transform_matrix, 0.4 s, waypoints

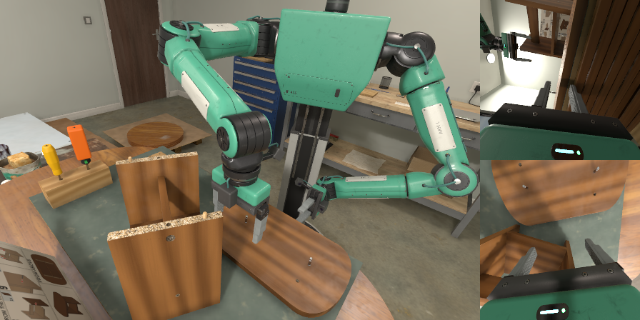R 693 -53 380, -2 -1 -100, 33 94 -1, 100. L 420 65 209, 95 -32 3, 3 -1 -100, 38. Base. Camera 1054 75 772, -80 -29 -53, -38 92 6
right matrix: -0.944 0.329 -0.018 0.693 0.329 0.944 -0.006 -0.053 0.015 -0.011 -1.000 0.380; gripper: 0.100
left matrix: -0.315 0.026 0.949 0.420 -0.949 -0.008 -0.315 0.065 -0.001 -1.000 0.027 0.209; gripper: 0.038
base: 0.000 0.000 0.000

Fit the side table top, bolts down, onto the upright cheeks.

right matrix: -0.944 0.329 -0.015 0.692 0.329 0.944 -0.002 -0.031 0.013 -0.007 -1.000 0.290
left matrix: -0.326 0.004 0.945 0.418 -0.945 -0.015 -0.326 0.061 0.013 -1.000 0.008 0.205; gripper: 0.040
